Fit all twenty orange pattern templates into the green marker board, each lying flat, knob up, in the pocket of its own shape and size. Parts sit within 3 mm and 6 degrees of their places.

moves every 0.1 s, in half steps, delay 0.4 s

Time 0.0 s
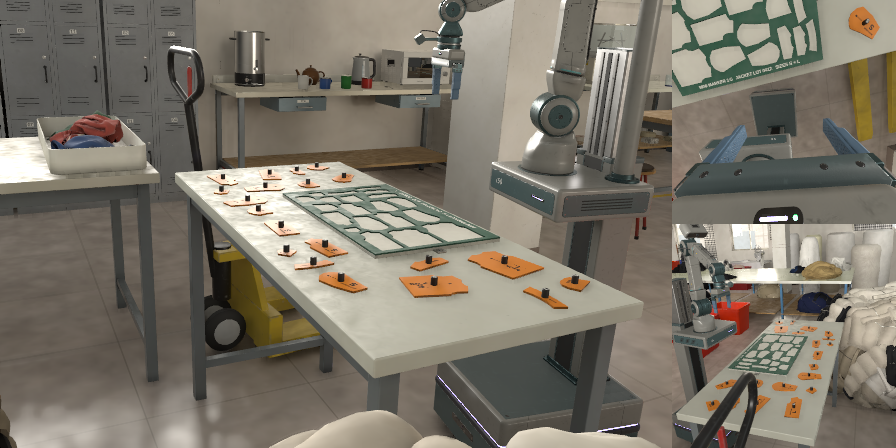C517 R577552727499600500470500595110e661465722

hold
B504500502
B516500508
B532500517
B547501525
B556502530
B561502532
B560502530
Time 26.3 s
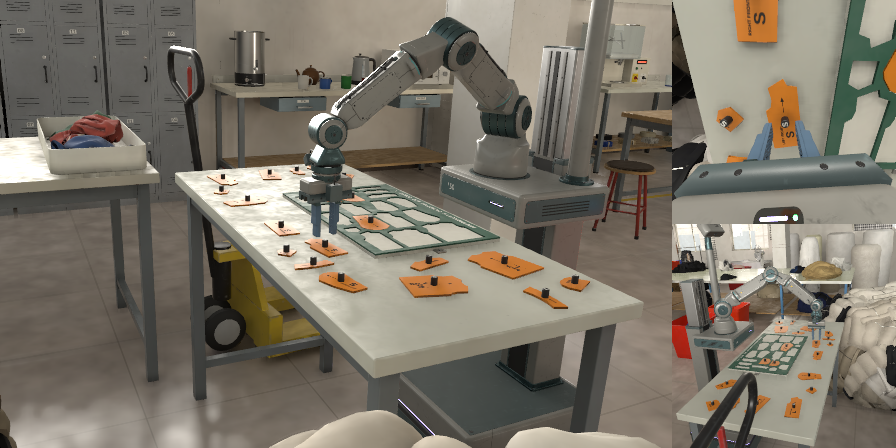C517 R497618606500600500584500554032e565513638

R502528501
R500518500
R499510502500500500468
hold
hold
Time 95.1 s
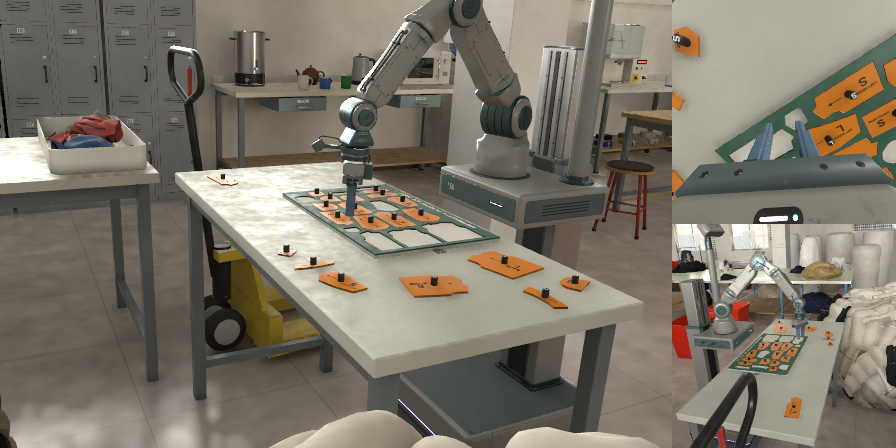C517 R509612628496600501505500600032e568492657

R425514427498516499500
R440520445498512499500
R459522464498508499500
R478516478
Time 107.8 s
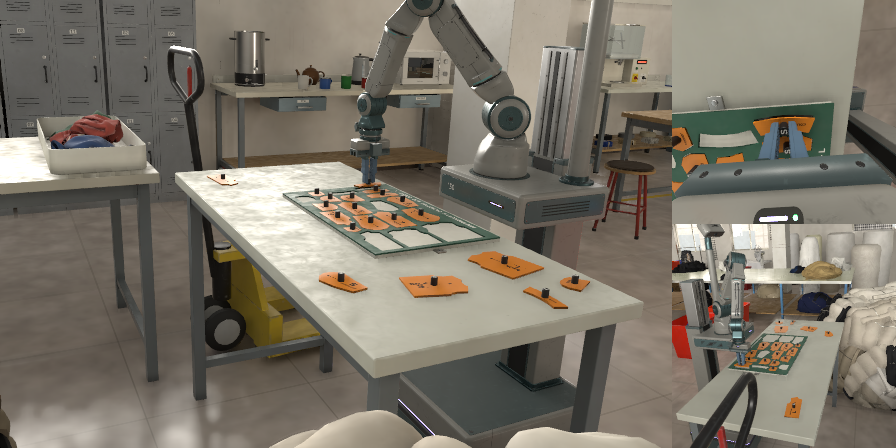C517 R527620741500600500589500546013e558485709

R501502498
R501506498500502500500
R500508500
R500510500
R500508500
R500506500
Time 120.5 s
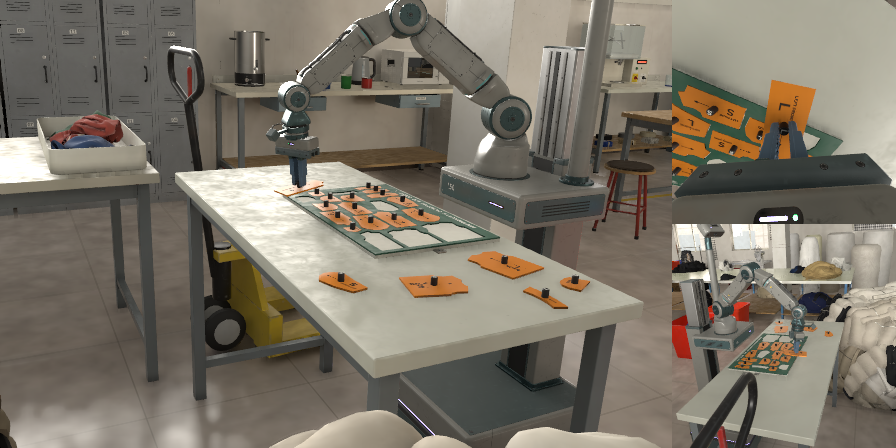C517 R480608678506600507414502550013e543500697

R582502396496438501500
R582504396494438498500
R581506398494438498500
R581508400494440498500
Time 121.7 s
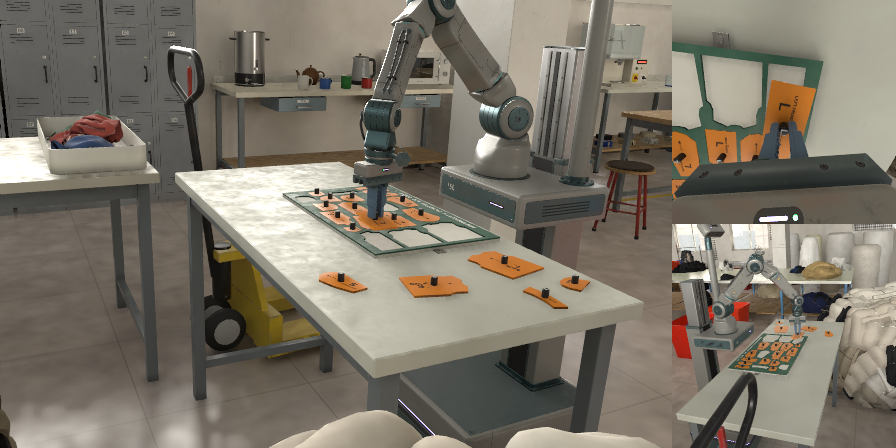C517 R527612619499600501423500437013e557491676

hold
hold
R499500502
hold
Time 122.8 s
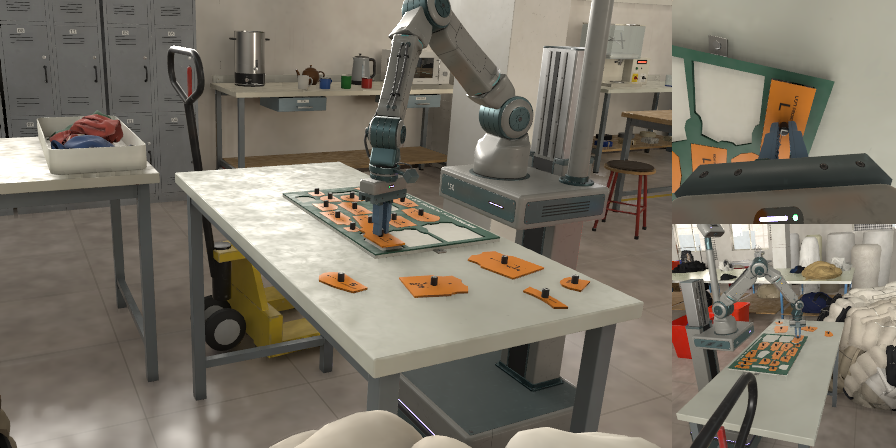C517 R530619616500600500427500432013e554496671

R501506498
R500502500
R500502500
hold
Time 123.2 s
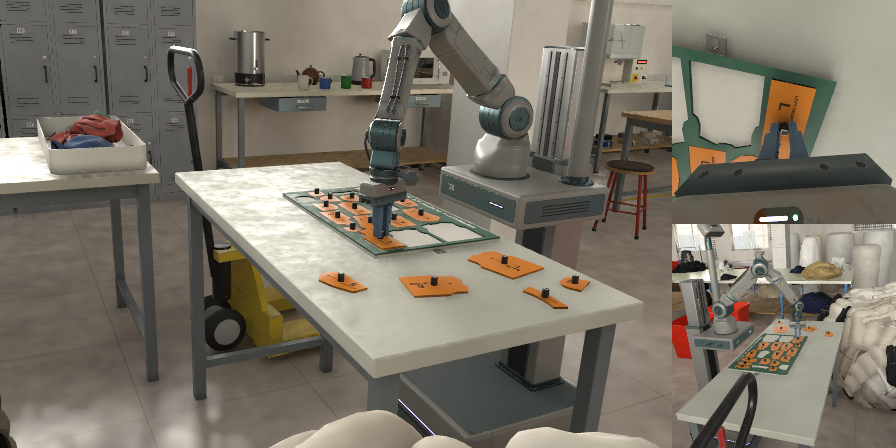C517 R530621616500600500427500432013e553497671

hold
R500502500500500500511
hold
hold
hold
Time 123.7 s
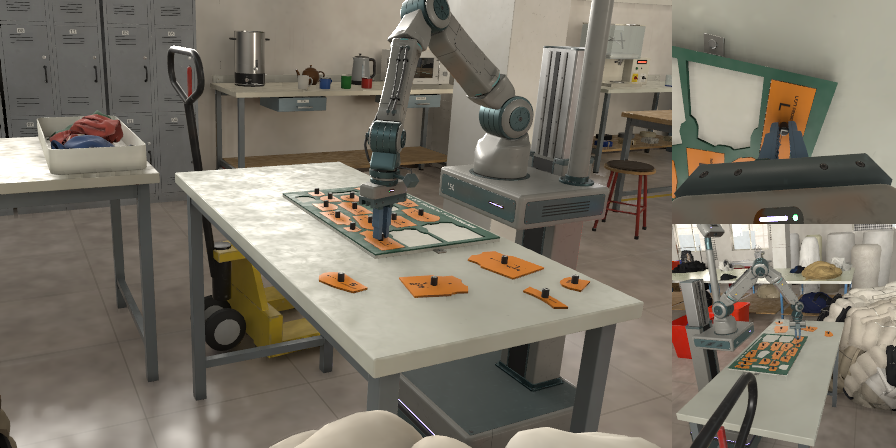C517 R530622616500600500427500432013e553497670

R500492500
R500476500
R495466490502498501508
R488464471502494501500
R477472442502486501500
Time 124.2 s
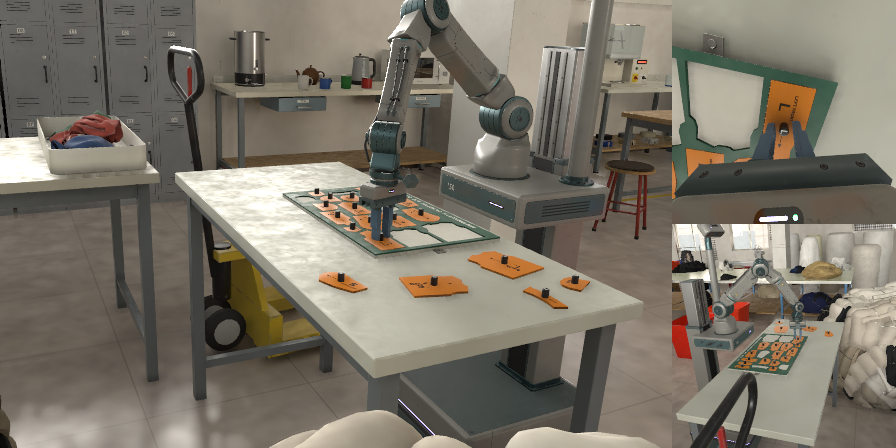C517 R530622616500600500427500432024e553497670

R465476411501478503500
R458482390503472503500
R453490378504470506500
R451496373503468505500
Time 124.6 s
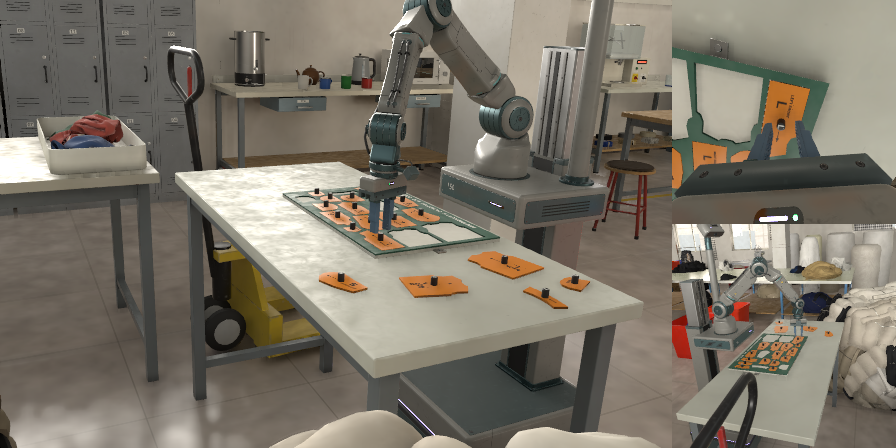C517 R529617614499600500428500431032e554496671

R451500373503468505500
R453504378503470505500
R457508385501472504500
R462512402501476504500
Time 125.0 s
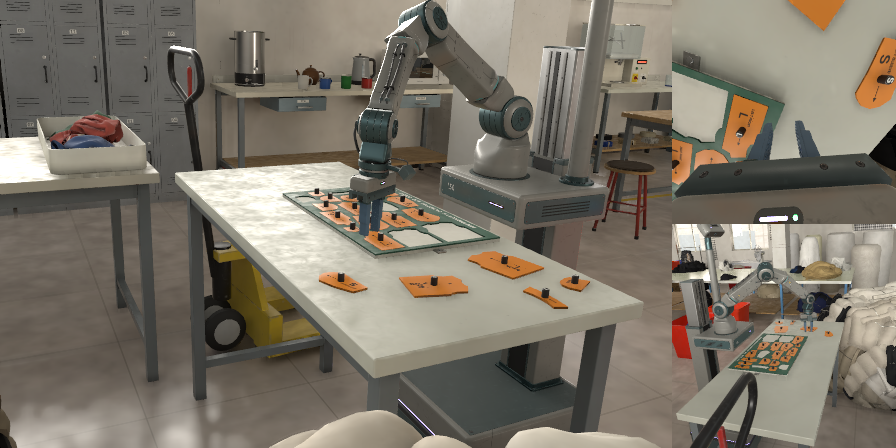C517 R520613590497600503444500417032e550510656

R468520423501480504500
R477524446499486504500
R486520470499492504500
R494510487
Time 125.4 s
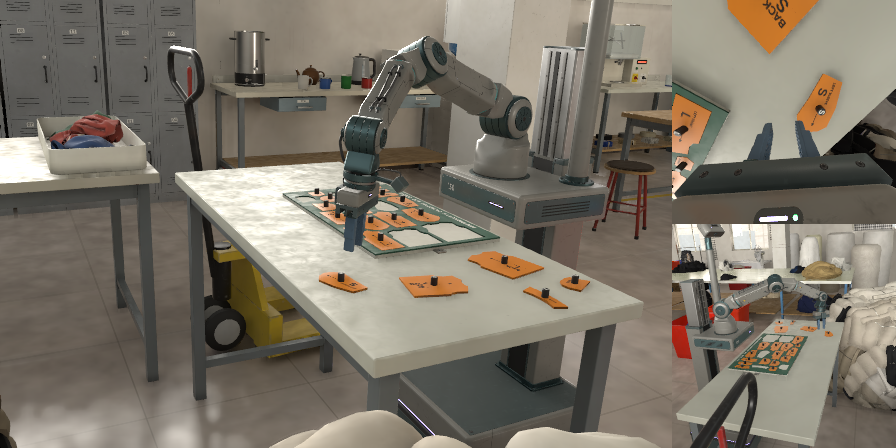C517 R511613566494600503462501407032e552533639

hold
hold
hold
hold
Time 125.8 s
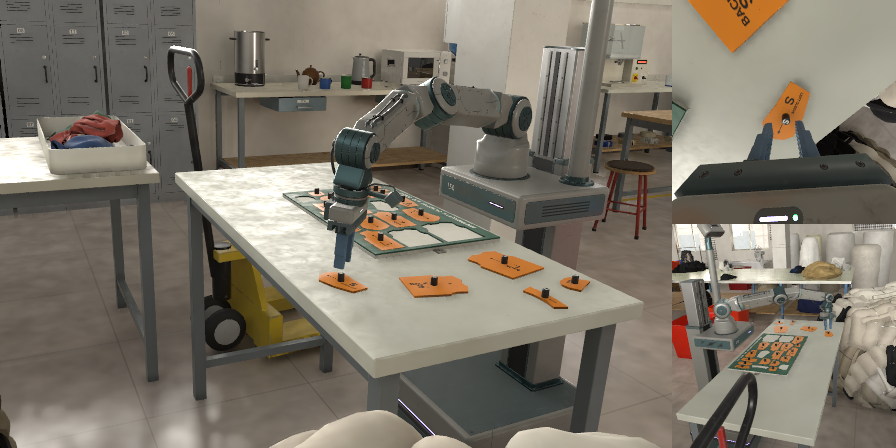C517 R507617557492600503470500405032e556548630

hold
R500510500
R499520502
R499528502
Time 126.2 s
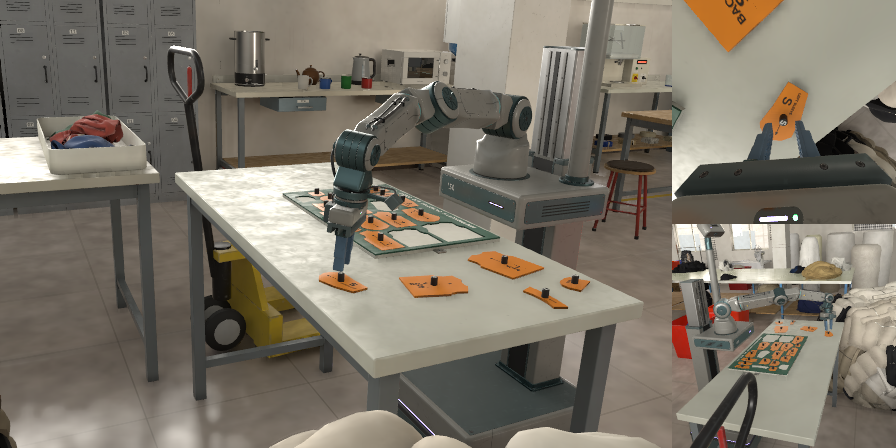C517 R507618557492600503470500405032e556548630

R499528502
R502520501
R500512500500500500468
hold
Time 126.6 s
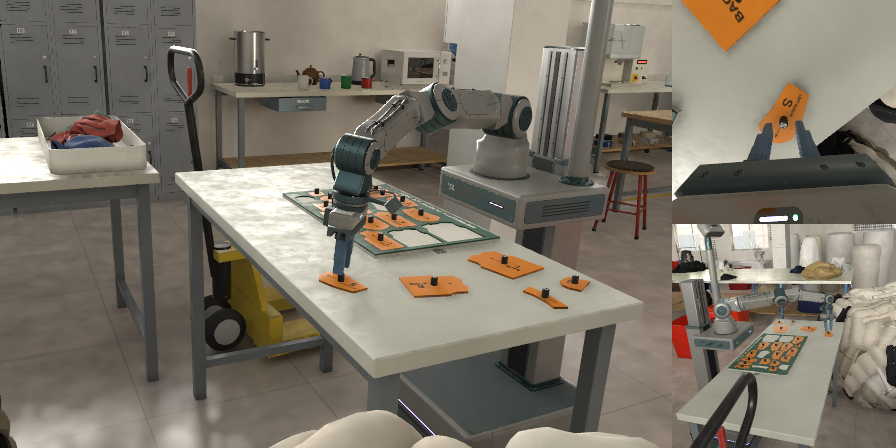C517 R507621557492600503470500405032e556549630

hold
hold
R500496500
R500484500
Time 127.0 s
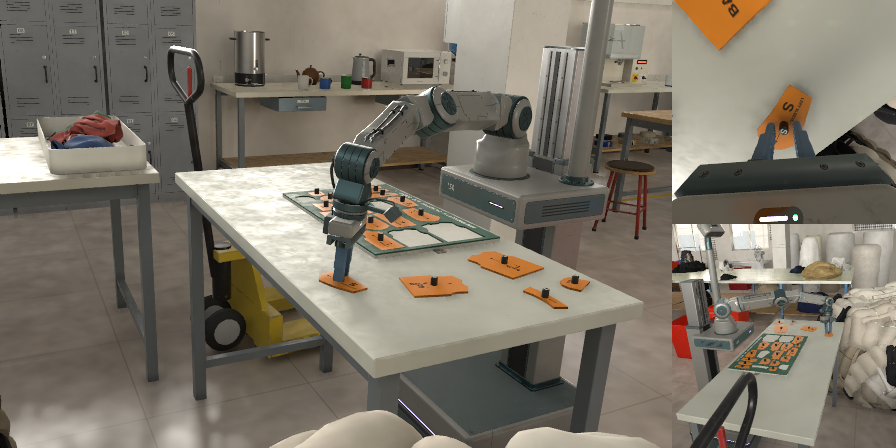C517 R507624557492600503470500405013e556551630

R501468504500502500500
R505456523500516500500
R510452547500534500500
R516452581498558499500e470374572
R522456608500576500500e479368586
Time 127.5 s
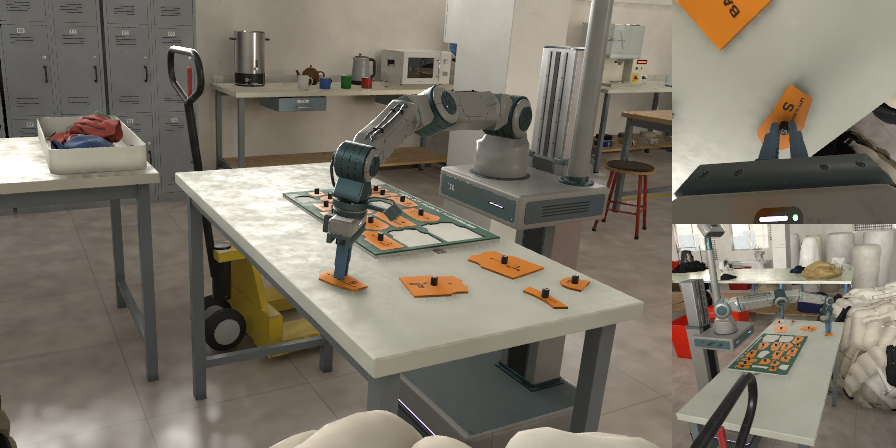C517 R507621557491600503470500405013e556548631

R529468627500592500500
R530480636501600498500
R531490640501602498500
R530492642501602498500
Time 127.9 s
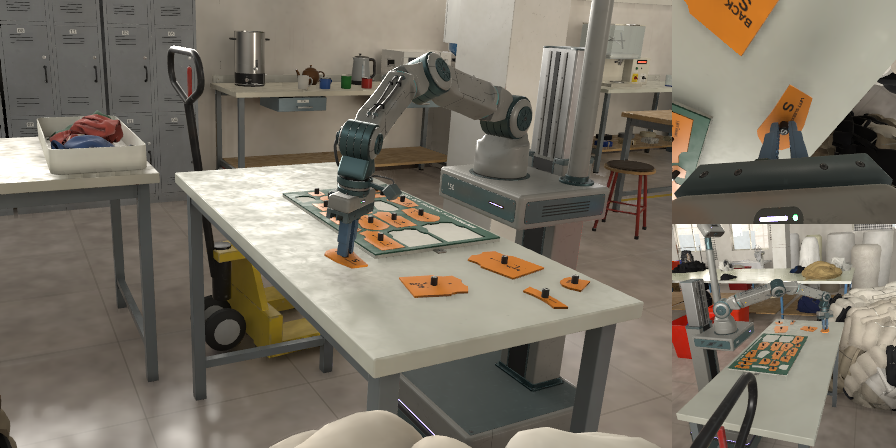C517 R510612571493600505438499422013e551525643

R533492641501604498500
R531494640500604500500
R531496640502604501500
R531498638501604498500
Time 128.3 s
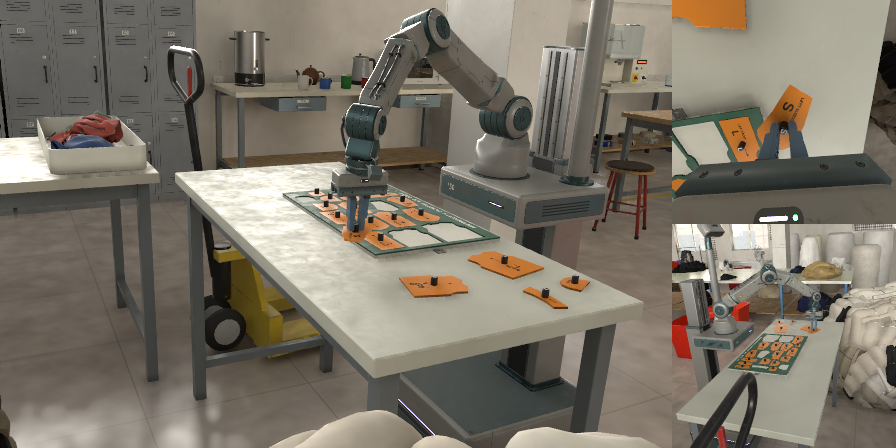C517 R516609599498600508402499480013e554504659

R531500638501602498500
R531502638501602498500
R531504638500602500500
R532506636500602500500
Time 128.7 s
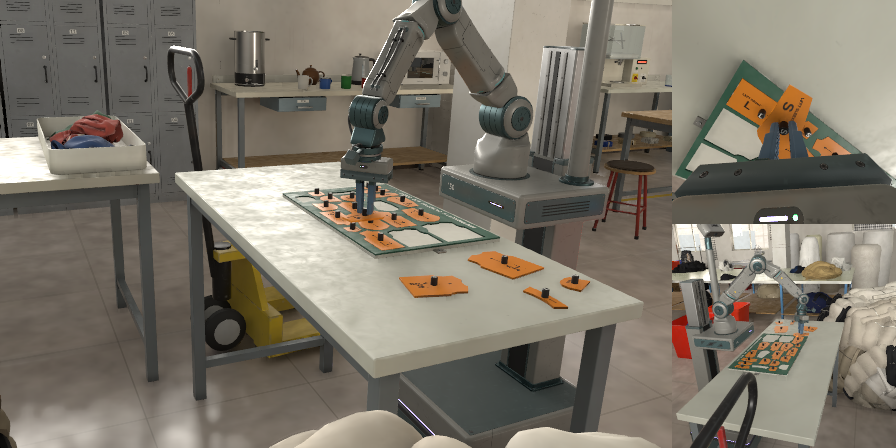C517 R521608623503600508409499542013e559492669

R532508636502602501500
R530510636503602499500
R530510629501596498500
R527512620500588500500
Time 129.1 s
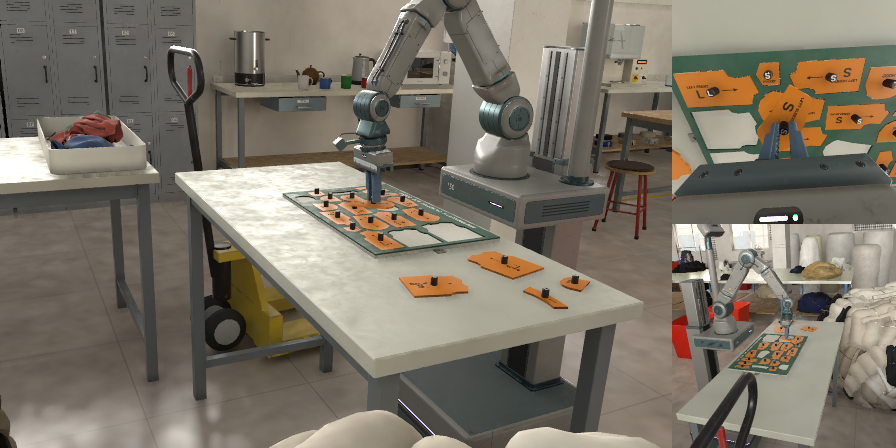C517 R527609651508600503460501592013e567482680

R522516595500572500500
R517524571502554501500
R511530544503532499500
R505532523500516500500
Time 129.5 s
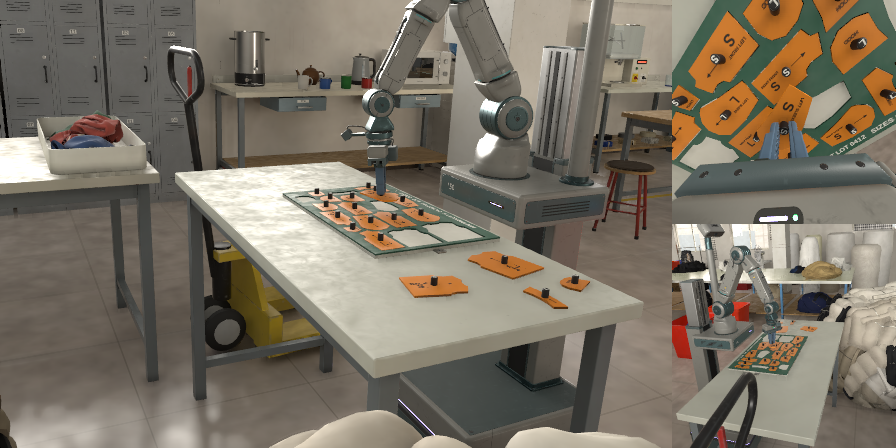C517 R533611678509600497529500596013e572477690

R502528507
R499522502
hold
hold
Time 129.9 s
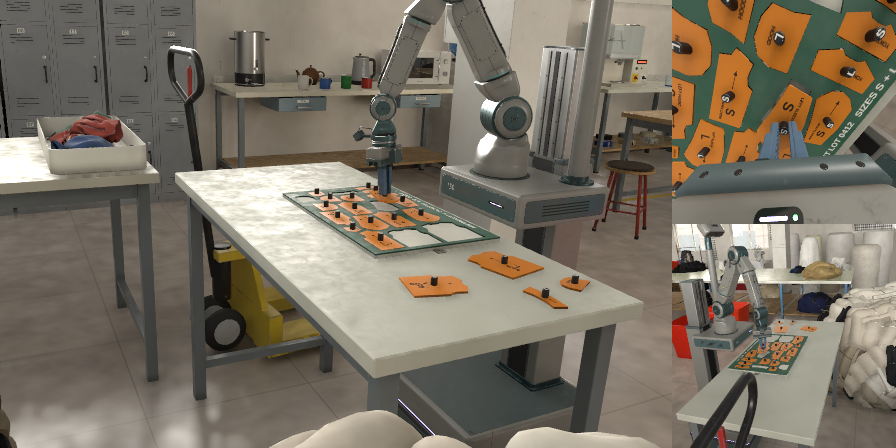C517 R536617692507600495560500580013e569478696

hold
R501500498
hold
hold
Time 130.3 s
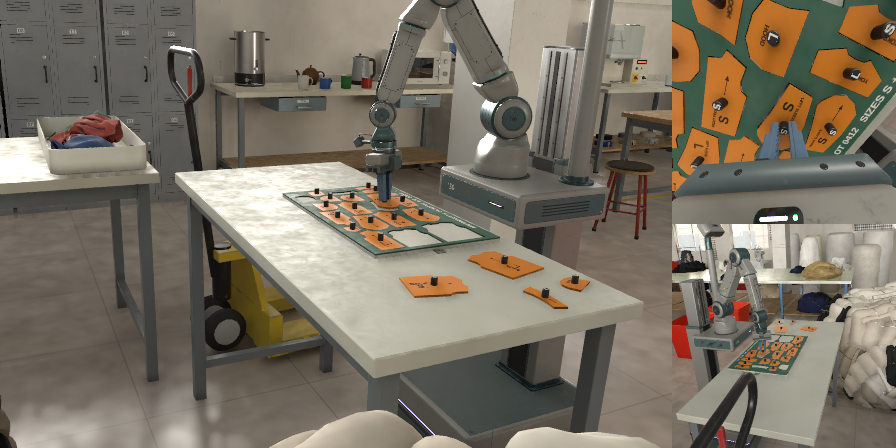C517 R536620692507600494560500580013e566480697

hold
R500502500
R500506500
R500510500
R500510500
R500508500
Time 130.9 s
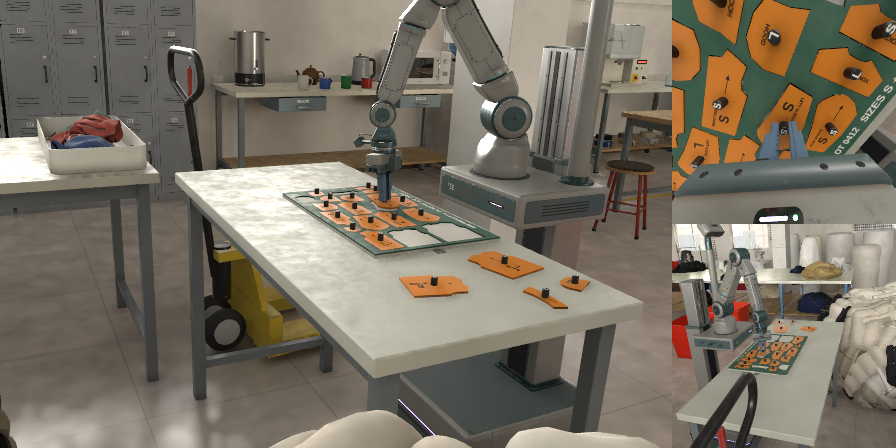C517 R536620692507600494560500580013e566480697

R500506500
hold
R500502500
hold
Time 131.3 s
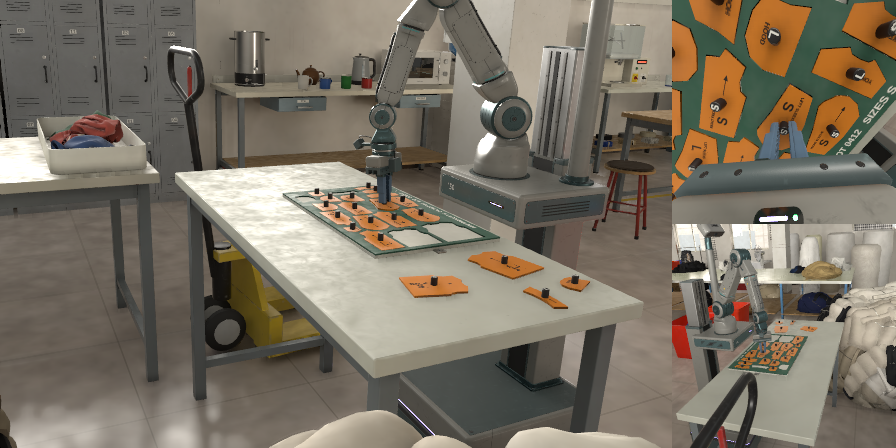C517 R536621692507600494560500580013e564481697

hold
R500502500503502499511
hold
R500502500500500500500
hold
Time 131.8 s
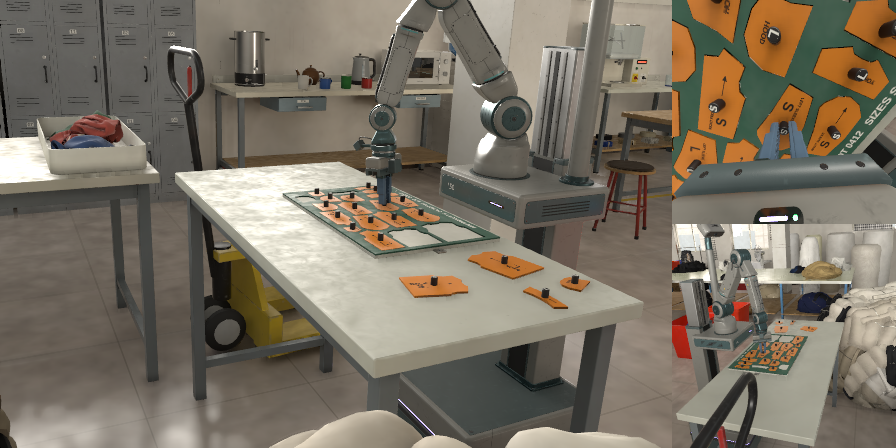C517 R536622692507600494560501580013e564481697

R500490500
R500476500
R506466489500496500508
R517468474500488500500
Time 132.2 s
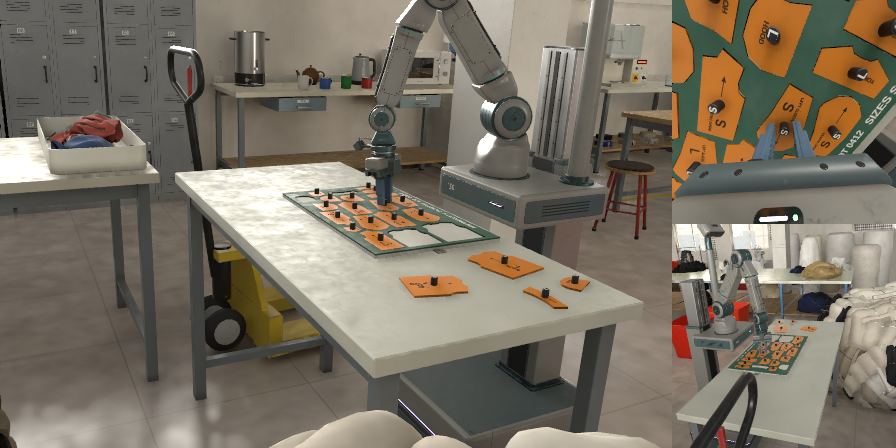C517 R536623692507600495560500580024e563481696

R532474447502474501500
R547476420501462503500
R560478399501454503500
R565484390501448503500
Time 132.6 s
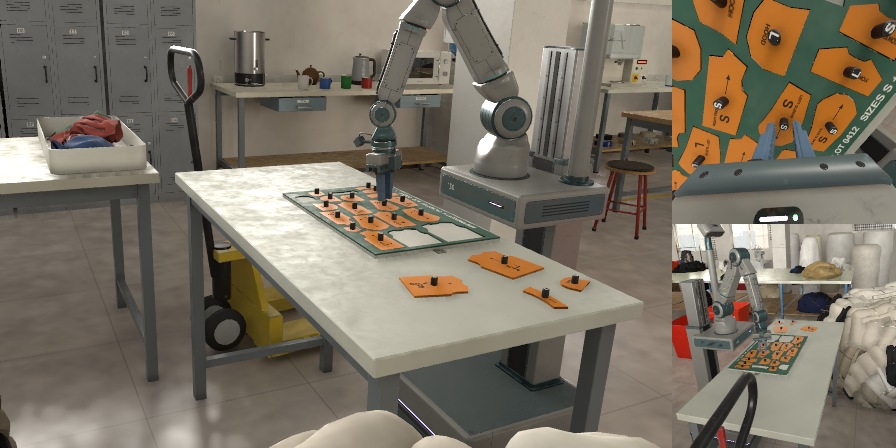C517 R536619691507600494560500580028e567479696

R566490387501446503500
R565492384499446502500
R566494385499446502500
R566496385499446502500
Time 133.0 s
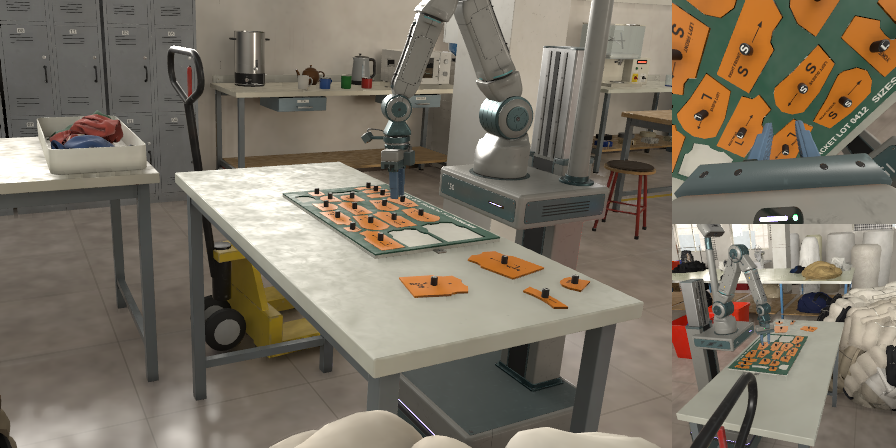C517 R545613676506600497539500592032e577475689

R566498385499446502500
R566500385499446502500
R566502385497446501500
R566506385497446501500
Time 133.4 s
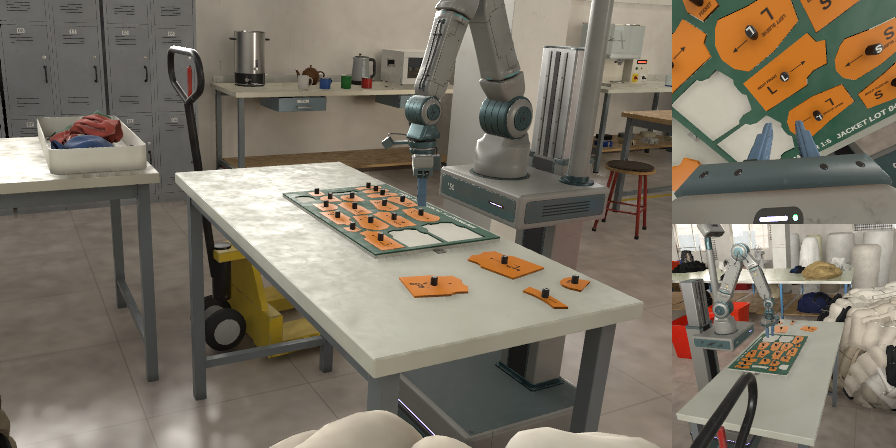C517 R559612653505600500502500600032e585474679

R566508385497448501500
R566508385497448503500e511528439
R563510388497448503500
R559510395497450501500
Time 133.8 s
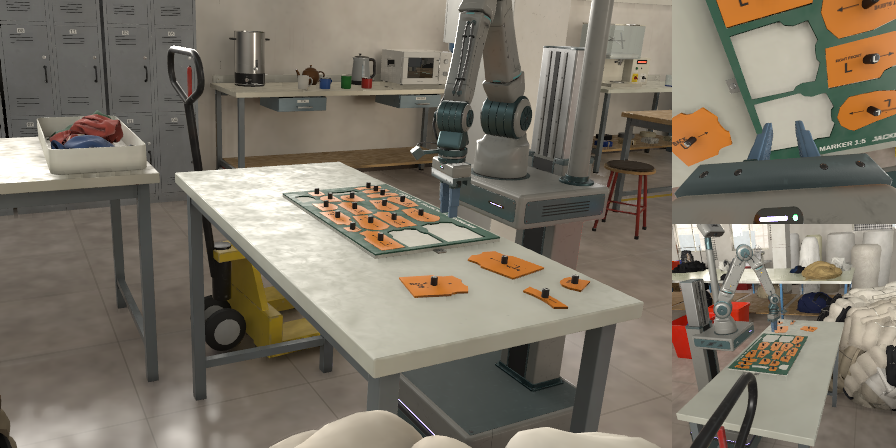C517 R573611629503600502464500593032e590476668

R552514412498458499500
R539520431497468501500
R525522454497478501500
R514518475
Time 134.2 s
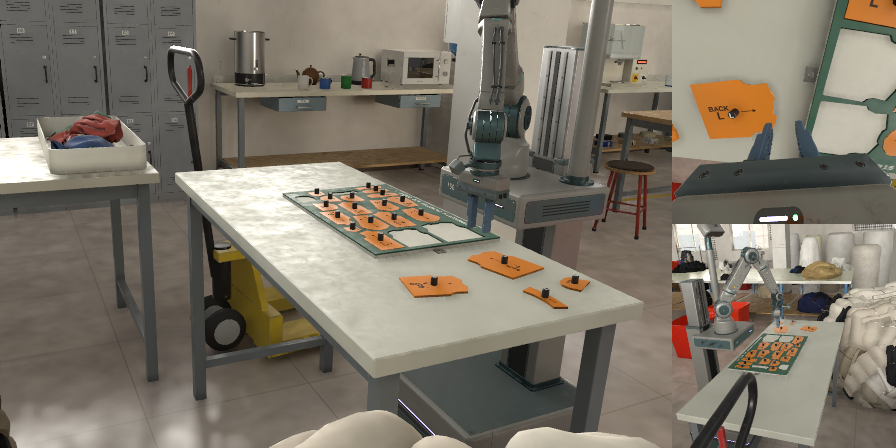C517 R588613604501600501429500571032e593483652

R505510491500496500500
R501502498
hold
hold
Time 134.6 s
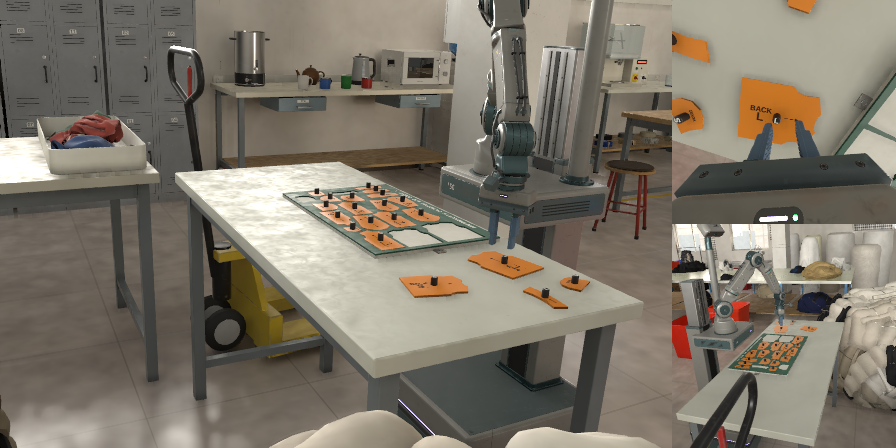C517 R595617591500600500417500555032e594488645

hold
R502510501
R504522499
R504528499
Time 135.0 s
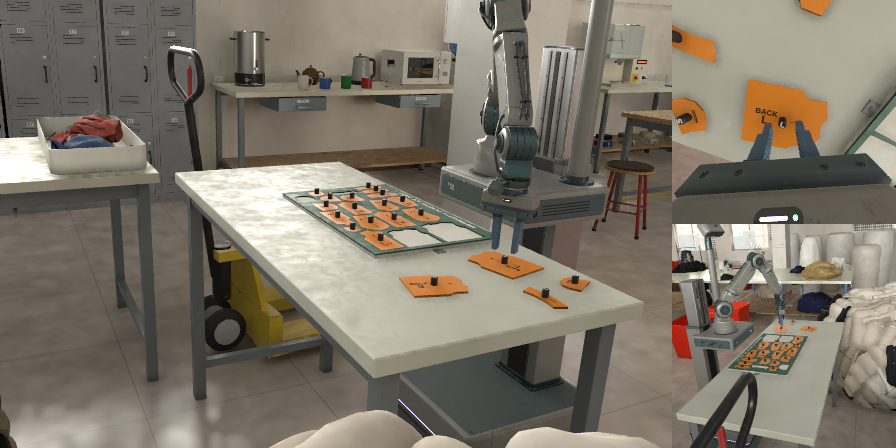C517 R596618590500600500416500554032e595489643

R503526499
R500518500
R500510500
hold
hold
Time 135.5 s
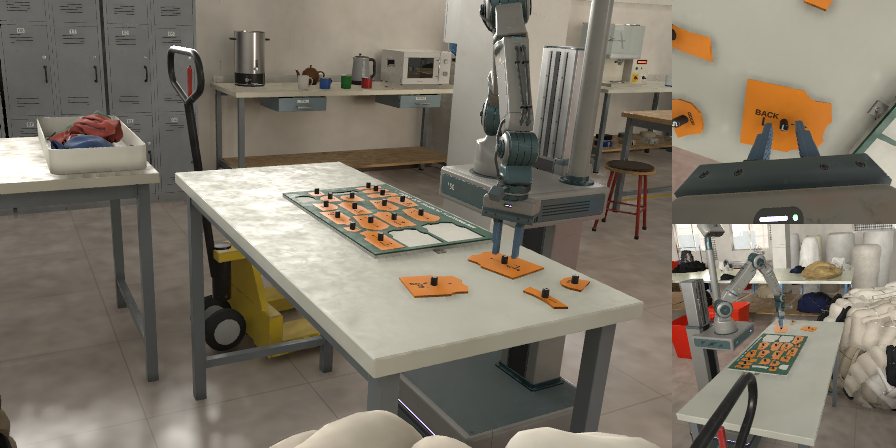C517 R597622590500600500416500554032e595492640

R500500500500500500468
hold
hold
hold
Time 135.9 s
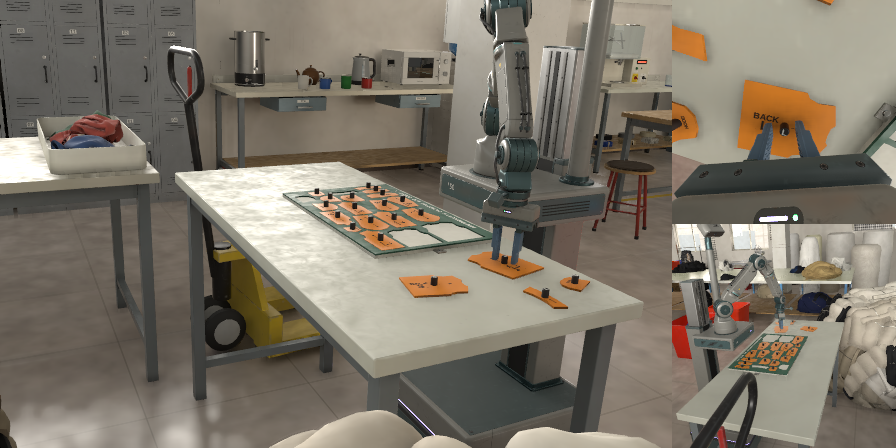C517 R597624590500600500416500554032e595493640

R500496500
R500484500
R499468504
R492458518498502499500
R484452537500504500500
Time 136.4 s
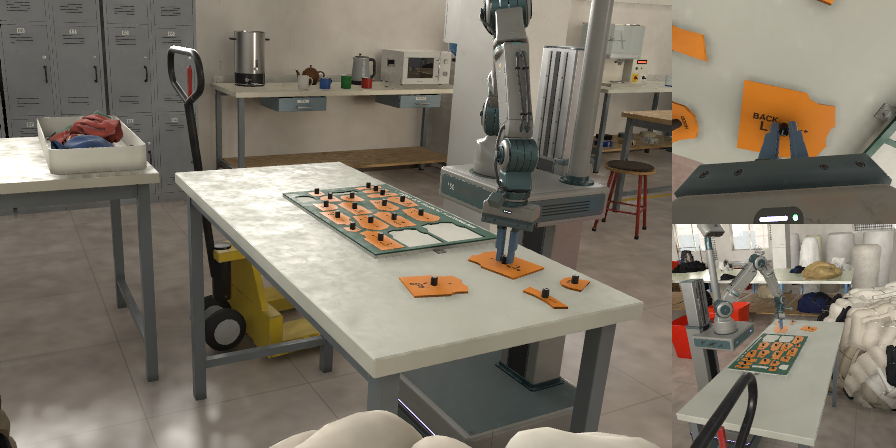C517 R597624590500600500416500554013e595493639

R472454562500508500500
R465460583500510500500
R458474598500512500500
R454488603501514498500
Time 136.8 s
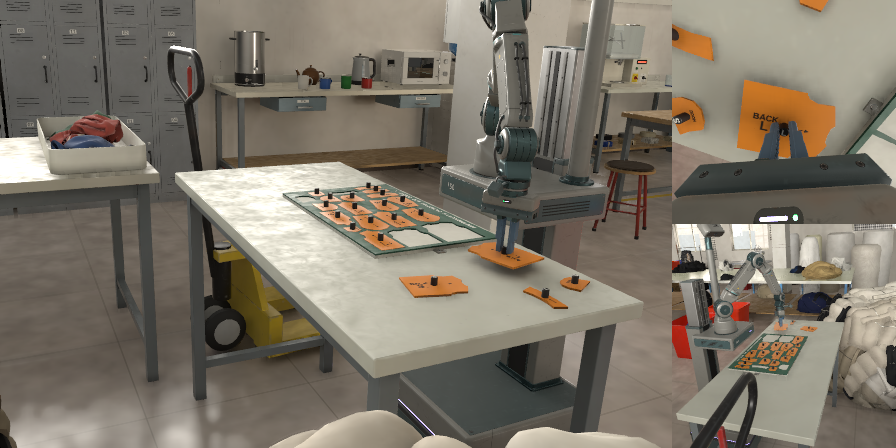C517 R596618592500600500416500555013e595489643

R454498605503514499500
R454502605502514501500
R458504598500512500500
R462506591500512500500
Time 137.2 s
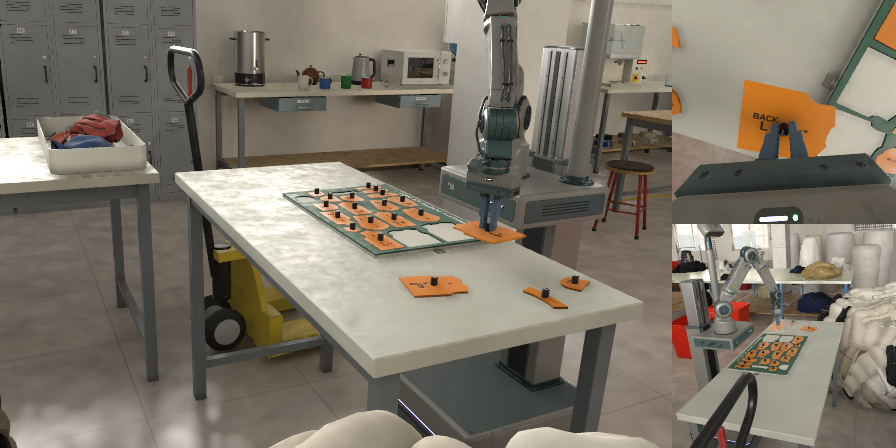C517 R588611609500600499420500560013e594480657

R469514572500510500500
R477522553502506501500
R486530531
R493532515
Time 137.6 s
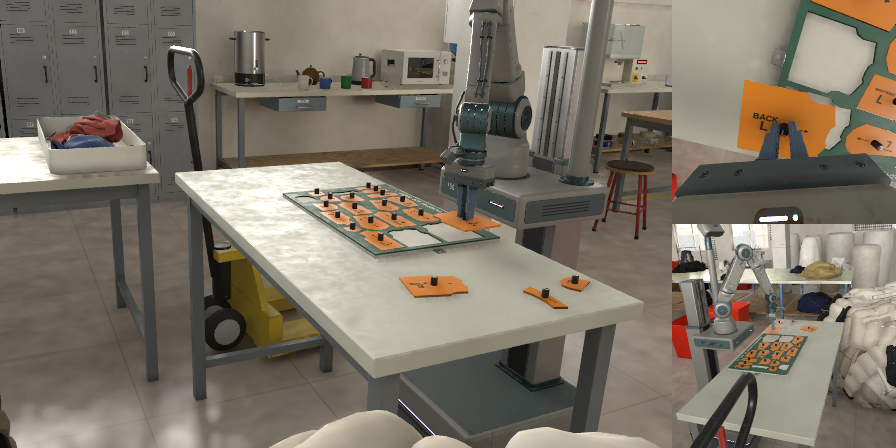C517 R578612631500600499427501568013e591475670

R499526504500502500500
R500518500
R500508500
hold
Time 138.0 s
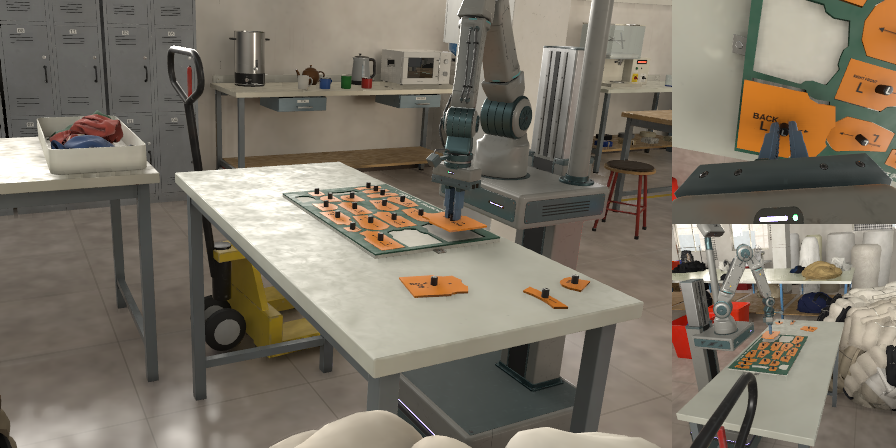C517 R575617639500600500429500570013e587476669

R500500500
R500500500
hold
hold
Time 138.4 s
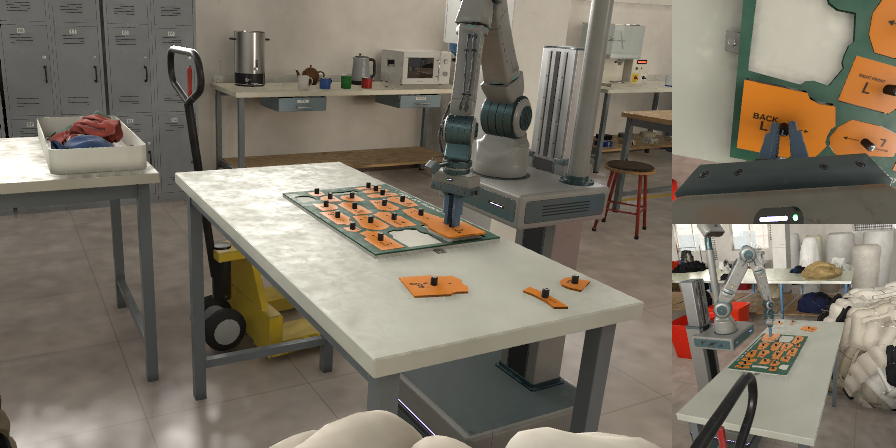C517 R575620639500600500430500571013e586478666

R500502500502500501500
R501506498504500501500
R501510498
R500510500
R499508502
R500506500
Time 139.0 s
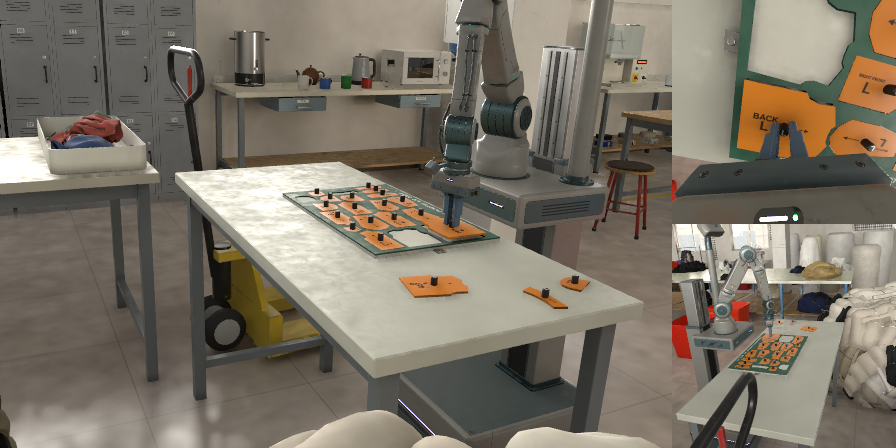C517 R574620639500600501430499571013e586478666

hold
R500502500
hold
hold
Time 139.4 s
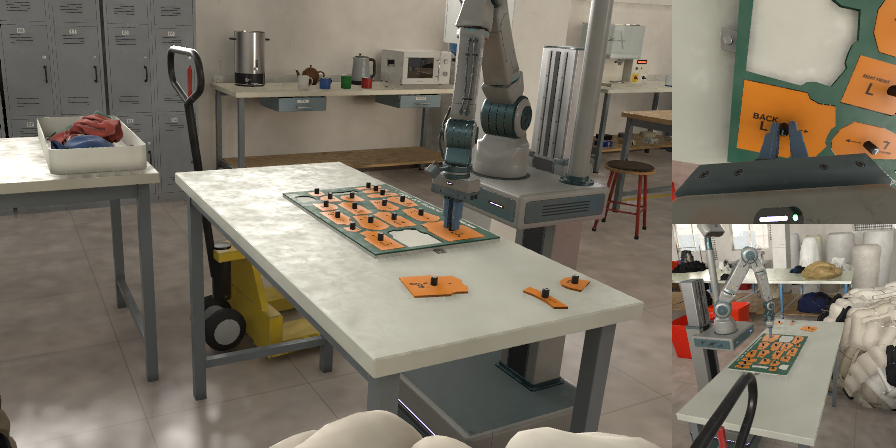C517 R574622639500600502430499571013e586479663

R500502500500500500511
hold
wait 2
R499492502
R499476502
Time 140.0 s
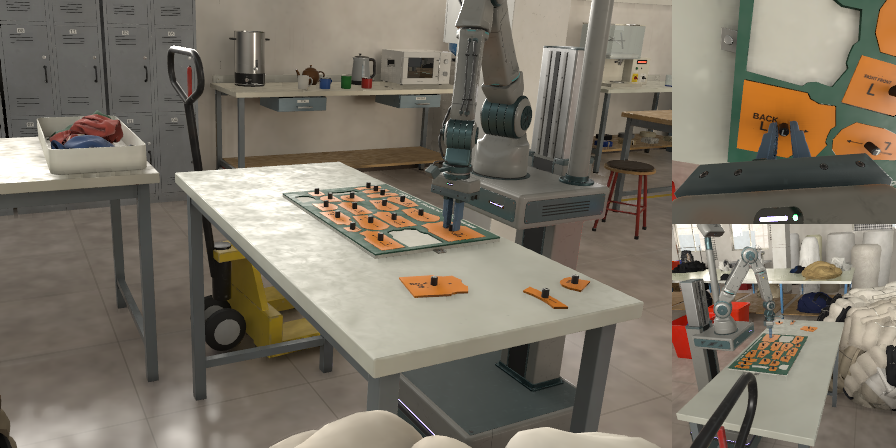C517 R575623639500600501430499571024e585480663

R497466491500500500508
R493466470500504500500
R485472443500508500500
R478474413500512500500
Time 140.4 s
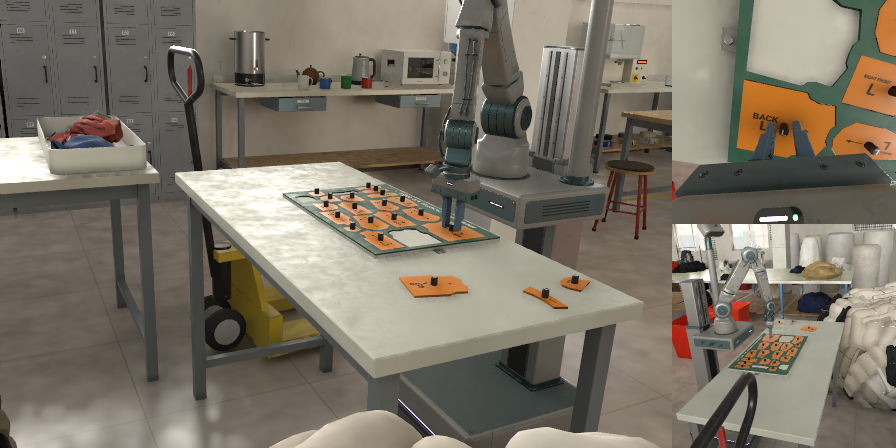C517 R575622639500600501430499571024e586480663

R472480392500514500500
R469488381500516500500
R468494378499516502500
R468496376497516501500
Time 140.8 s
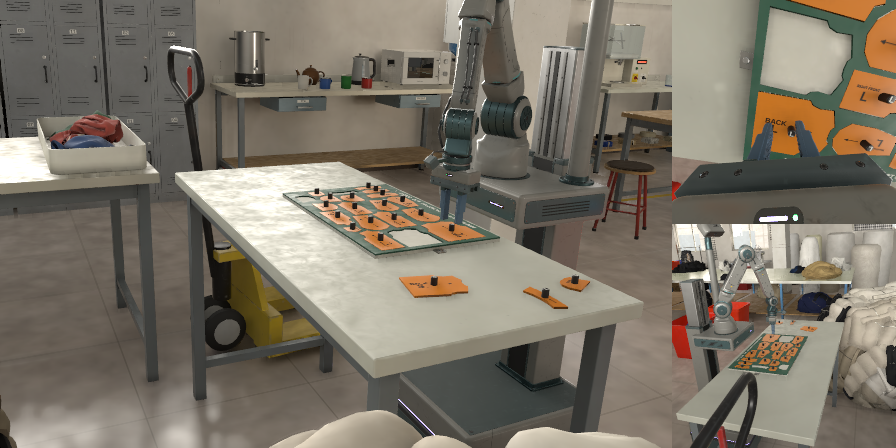C517 R573615631500600501432499573032e588477667

R468496376497516501500
R466500378498516499500
R468504378498516499500
R468506376497518501500
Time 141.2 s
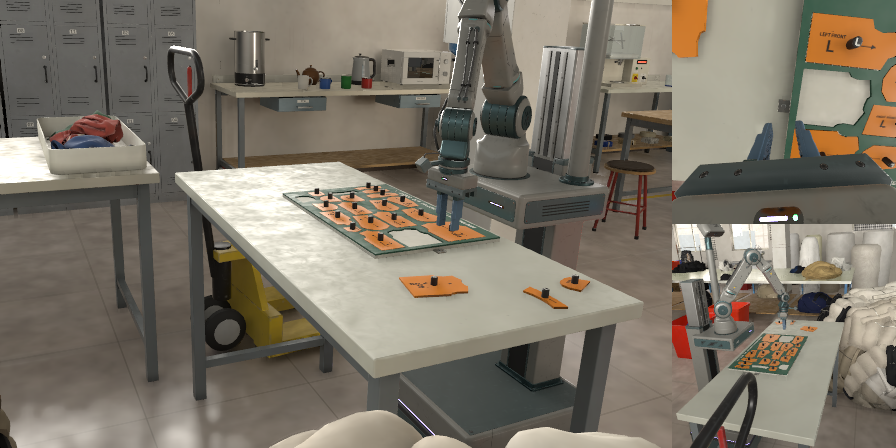C517 R566612604500600501442499581032e585484655

R470508379497516501500
R471508388497514501500
R474514405497512501500
R480520426497510501500
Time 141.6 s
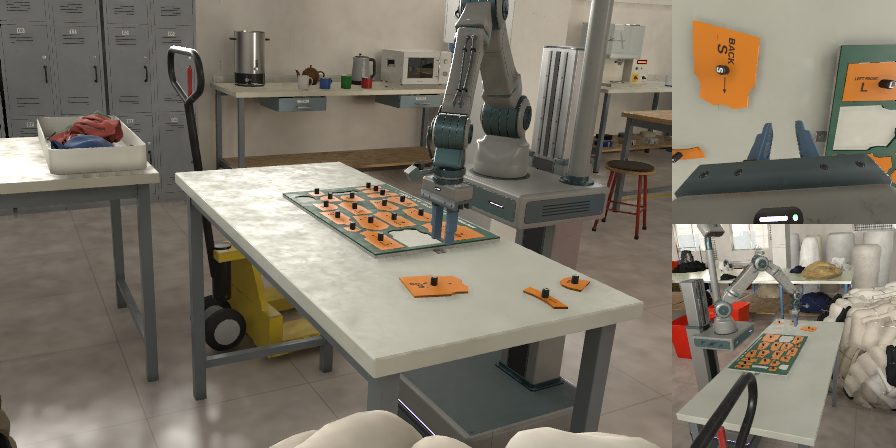C517 R560613582501600501450499587032e582493645

R489522450500508500500
R492516472
R497508489
R499502497497500501500
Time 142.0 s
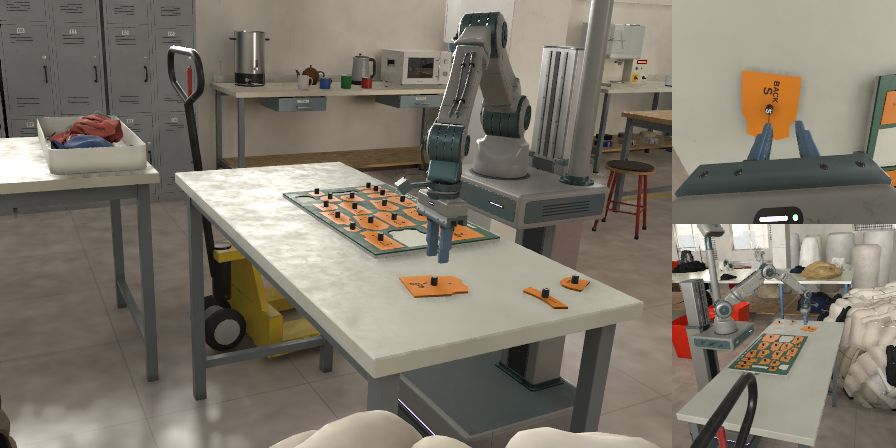C517 R555616559500600500460500592032e580511630

hold
hold
R500512500
R500522500
